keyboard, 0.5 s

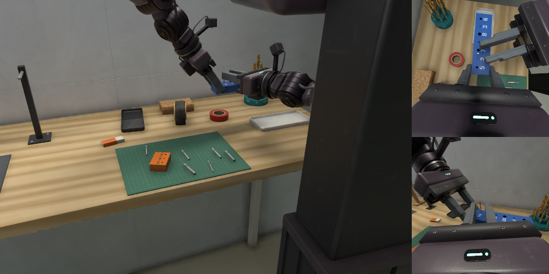R 64 262 886, -69 3 72, 72 1 69, 20. L 27 291 883, 53 82 21, 36 0 -93, 40. Base. Camera 1239, 0 46 89, 100 1 0

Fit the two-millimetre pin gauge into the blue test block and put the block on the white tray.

R> d85 r7 s38 L> d47 f8 w16 x10
